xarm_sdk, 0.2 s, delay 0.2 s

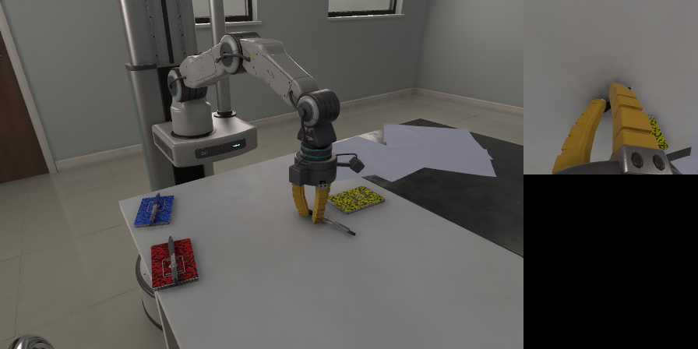R 628 62 756, 0 0 -100, -94 33 0, 17. Camera 1113 -353 1173, -77 45 -44, 52 85 -3
arm.set_servo_cartesian([628.3, 62.2, 755.7, -179.9, 0.0, -109.1])
arm.set_gripper_position(143)

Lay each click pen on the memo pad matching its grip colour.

arm.set_servo_cartesian([627.9, 61.0, 761.3, -180.0, -0.1, -109.1])
arm.set_gripper_position(88)
